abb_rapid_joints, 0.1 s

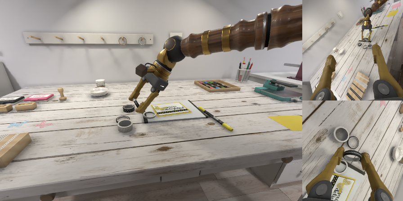R joints 84 23 84 67 112 52 -82, 597 -38 68, 11 56 -82, 88 34 35, 46. L joints 144 102 47 136 -78 -31 152, 414 263 294, 68 -67 -29, -73 -63 -24, 100. Torso joints 329. Camera 179 -15 250, 91 -15 -38, -17 -99 0
T_ROB_R: MoveAbsJ [84.2,22.9,83.5,66.7,111.7,52.1,-82.2], vmax, fine, tool0;
T_ROB_R: g_MoveTo 46.3;
T_ROB_L: MoveAbsJ [143.6,102.3,47.1,136.3,-77.5,-31.1,152.5], vmax, fine, tool0;
T_ROB_L: g_MoveTo 100.0;
Set_torso [329.5];

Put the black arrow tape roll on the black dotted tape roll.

T_ROB_R: MoveAbsJ [86.8,18.9,81.4,63.4,107.8,54.7,-87.5], vmax, fine, tool0;
T_ROB_R: g_MoveTo 45.1;
T_ROB_L: MoveAbsJ [143.7,102.3,47.1,136.3,-77.4,-31.1,152.3], vmax, fine, tool0;
